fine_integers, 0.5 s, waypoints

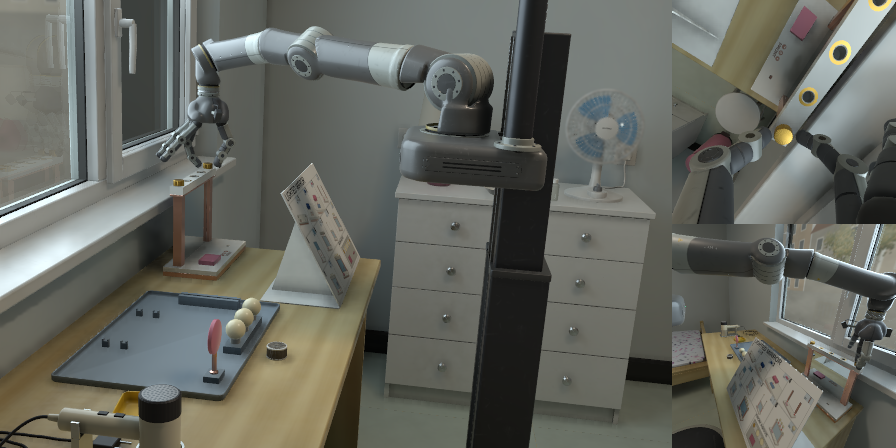R 725 -407 259, 0 0 -100, 87 50 0, 32, tips 0 -29 176, 30 125 157, 0 27 178, -30 125 157. Base. Camera 86 1724 653, 12 -96 -25, -99 -14 5
72528,-40652,25876,15679,27219,12,3222,0,-2895,17635,3034,12464,15683,0,2657,17833,-3034,12464,15666,0,0,0

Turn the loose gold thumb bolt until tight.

72496,-40643,25868,15272,27468,1,2041,0,-2295,17635,3034,12470,15676,0,2057,17834,-3034,12421,15679,-6,0,1
